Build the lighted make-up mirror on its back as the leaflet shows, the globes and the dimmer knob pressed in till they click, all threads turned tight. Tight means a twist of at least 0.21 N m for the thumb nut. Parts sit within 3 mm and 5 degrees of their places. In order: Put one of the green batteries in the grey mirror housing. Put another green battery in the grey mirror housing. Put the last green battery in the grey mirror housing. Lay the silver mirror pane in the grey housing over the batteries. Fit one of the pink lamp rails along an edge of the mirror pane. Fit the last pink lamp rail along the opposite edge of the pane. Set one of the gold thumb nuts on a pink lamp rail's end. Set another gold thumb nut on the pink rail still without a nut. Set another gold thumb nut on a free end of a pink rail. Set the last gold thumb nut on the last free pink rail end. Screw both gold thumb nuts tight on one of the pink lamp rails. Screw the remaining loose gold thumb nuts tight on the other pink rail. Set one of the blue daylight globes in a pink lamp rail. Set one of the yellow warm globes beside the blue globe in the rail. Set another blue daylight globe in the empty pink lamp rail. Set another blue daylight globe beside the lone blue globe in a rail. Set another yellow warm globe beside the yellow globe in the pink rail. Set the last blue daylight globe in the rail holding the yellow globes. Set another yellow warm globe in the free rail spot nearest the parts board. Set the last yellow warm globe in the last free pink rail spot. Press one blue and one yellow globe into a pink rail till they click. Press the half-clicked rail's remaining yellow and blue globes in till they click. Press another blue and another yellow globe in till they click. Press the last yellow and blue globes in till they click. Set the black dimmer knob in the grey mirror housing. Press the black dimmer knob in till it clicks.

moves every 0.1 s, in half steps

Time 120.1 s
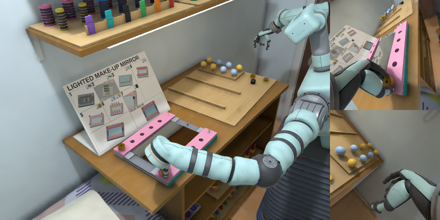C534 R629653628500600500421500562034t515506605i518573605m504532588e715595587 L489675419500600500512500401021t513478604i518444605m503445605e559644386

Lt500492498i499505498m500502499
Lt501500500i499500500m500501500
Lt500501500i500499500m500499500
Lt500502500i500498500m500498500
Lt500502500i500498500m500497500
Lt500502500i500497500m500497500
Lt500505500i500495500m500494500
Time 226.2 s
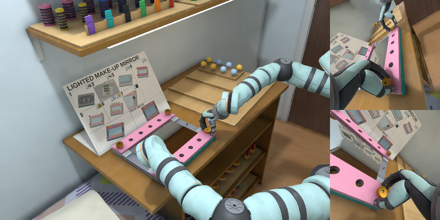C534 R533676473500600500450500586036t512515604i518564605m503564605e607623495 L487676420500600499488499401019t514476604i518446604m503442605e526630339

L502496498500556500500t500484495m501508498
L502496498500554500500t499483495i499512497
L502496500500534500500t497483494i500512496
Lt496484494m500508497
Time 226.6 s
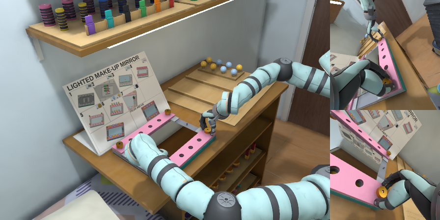C534 R533676473500600500450500586036t512515604i518564605m503564605e607623495 L487676420500600500458500409016t518474604i518448605m503443605e524633346

Lt494484494
hold
Lt495488496i499507498m501506498
Lt498496499i500502499m501502499
Lt500501500i500499500m500499500
Lt500501500i500499500m500499500
Lt500501500i500498500m500498500
Lt499502500i500498500m500497500
Lt498506500i500493500m500494500
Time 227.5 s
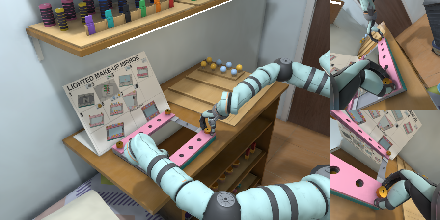C534 R533676473500600500450500586036t512515604i518564605m503564605e607623495 L486676420500600500458500409021t519477604i518445605m503441605e524633347

Lt496508500i499491500m500496500
Lt495507500i499493500
hold
R504494499 L504492499
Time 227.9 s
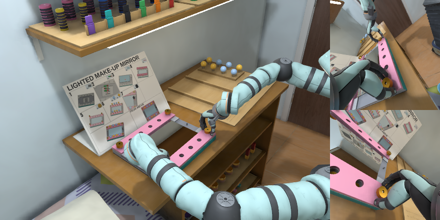C534 R533676473500600500450500586036t512515604i518564605m503564605e607623495 L486676420500600500458500409034t514484604i518437605m503437605e524633347

R504480499 L504478499
R504466501 L504464499i500500501
R504460501 L504460499
R504464499 L502464502
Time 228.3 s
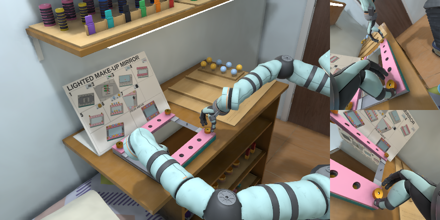C534 R533670473499600500450500586036t512515604i518564605m503564605e608620495 L487670420500600500458500409035t513485604i517437605m503437605e524631347

R502478500 L502478502
R502492502
hold
hold
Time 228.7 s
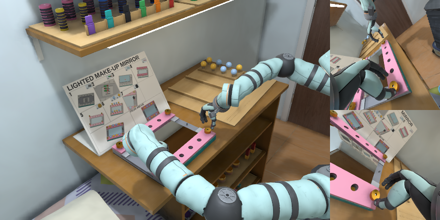C534 R533668473500600500450500586036t512515604i518564605m503564605e608618495 L486668420500600500458500409035t513485604i517437606m503437605e524630347

hold
B506501500
B517503500
B528505500
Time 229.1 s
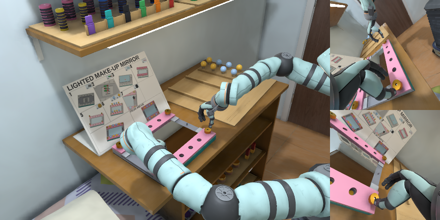C534 R531667474499600500450499586036t512515604i518564605m503564605e605618496 L485667421499600500458500409035t513485604i517437606m503437605e521630349

B537507500
B545509500
B550509500
B551509499
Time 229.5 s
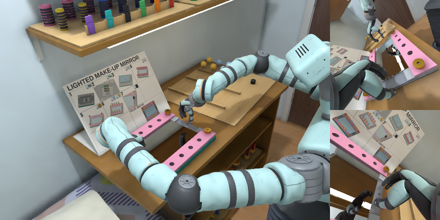C534 R510668485500600500450500586036t512515604i518564605m503564605e587619505 L463668432500600500458500409035t513485604i517437606m503437605e504631358

B550509499
B546509500
B539508500
B530506500
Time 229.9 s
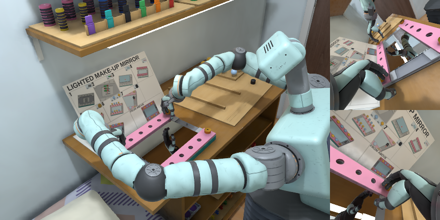C534 R492668495500600500450500587036t512515604i518564605m503564605e569618515 L446668441500600499458500409035t513485604i517437606m503437605e485630367

B520503500
hold
hold
hold
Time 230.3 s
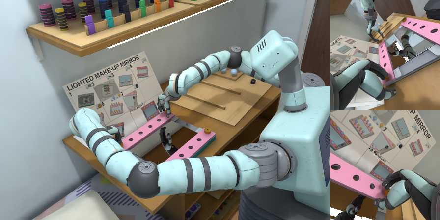C534 R490667496499600500450500586036t512515604i518564605m503564605e565618518 L444667443500600500458500409035t513485604i517437606m503437605e481630369

hold
hold
R498500502
hold
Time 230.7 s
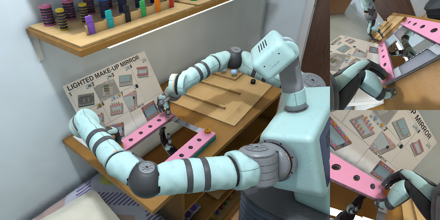C534 R490668496500600500450500587036t512515604i518564605m503564605e565618517 L443668443500600500458500409035t513485604i517437606m503437605e481630370

hold
hold
hold
R503498505500476500500 L503496505500478500500t499501501i500499500m501499501
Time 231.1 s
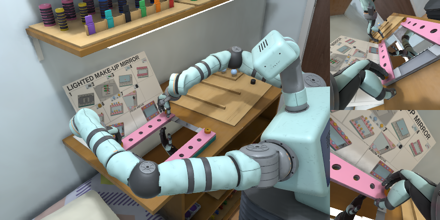C534 R490668496500600500447500585036t512515604i518564605m503564605e565618518 L443668443500600500461500408035t513485604i517437606m503437605e481630370

R504496509500450500500 L504496509500452500500
R507494513500434500500 L507494511500438500500m500499500
R509494514500426500500 L507494511500430502500
R507496515498422500500 L505494511500426502500
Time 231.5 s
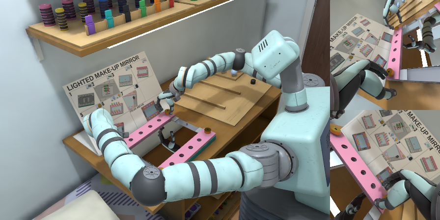C534 R491667499500600500412500548036t512515604i518564605m503564605e572625529 L444668445500600499509499400037t513486605i517436606m503436605e483627362

R506496515498422500500 L505494513500426500500
R506496515500422502500 L505496513500426500500
R506496515500422502500 L505496513500424500500
R506496515500422500500 L505494511500424500500
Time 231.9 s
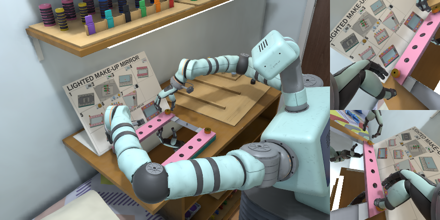C534 R491667502500600500401500490036t512515604i518564605m503564605e580635537 L445667448501600499562499422037t513486605i517436606m503436605e485623360

R507496515500420500500 L505494511500426502500e491484533
R506496515500420500500 L503494514500426502500e488484546
R506496515500422500500 L503494514500424500500
R506498515500422502500 L505496513500424500500
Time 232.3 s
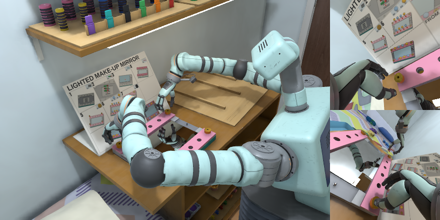C534 R492667505501600499424500435036t512515604i518564605m503564605e578641536 L445667451501600500595499468037t512486605i517436606m503436605e483619368

R507496513500422502500 L505494513500424502500
R507496513502422500500 L505494513500424502500
R507496511502424502500 L507494513500424500500
R506502509500438502500 L505496513500424500500
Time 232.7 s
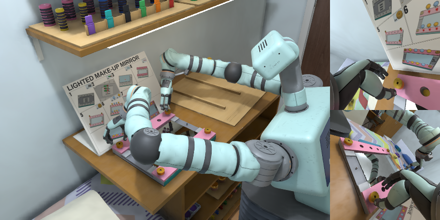C534 R493667508500600499473499404037t512515604i518564605m503564605e569640527 L445667454500600500597500525037t512486605i517436606m503436605e482615383

R506504507502454500500 L505498513500428500500
R507502503502474500500 L507500511500442500500
R506498501502492500500 L506504507500456500500
R506498499502498500500 L505502503500476500500
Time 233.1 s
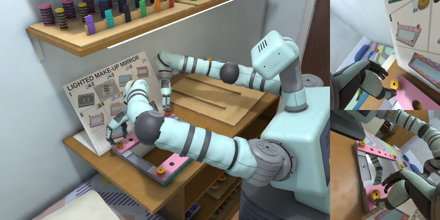C534 R493668509500600499489499401037t512515604i518564605m503564605e563637519 L446668456500600500579500561037t512486605i517436606m503436605e484612398

L504498501500492500500
hold
R506496499 L502498500
hold
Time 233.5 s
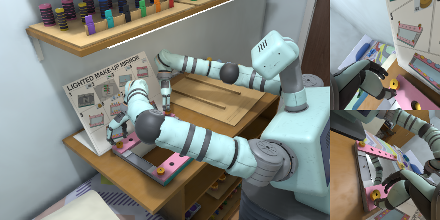C534 R493668509500600500489500401037t512515604i518564605m503564605e563636519 L446668456500600500578500562037t512486605i517436606m503436605e484612399

hold
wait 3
R508498498 L503496497
hold
hold
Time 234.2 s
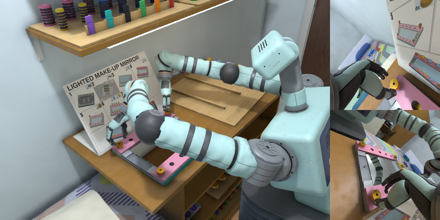C534 R493668509500600500489500401037t512515604i518564605m503564605e563637519 L446668456500600500578500562037t512486605i517436606m503436605e484612399

hold
R507510496 L502510502498498500500
R507524496500500502500 L502524502
R506528499 L502528502
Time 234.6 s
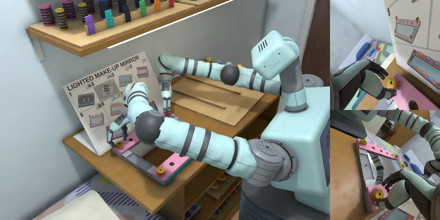C534 R494672509500600500489500401037t512515604i518564605m503564605e564639520 L446672456500600499578500563037t512486605i517436606m503436605e484613400

R506522499 L502524500
R506512499 L504510499
R506502499 L504500499
hold
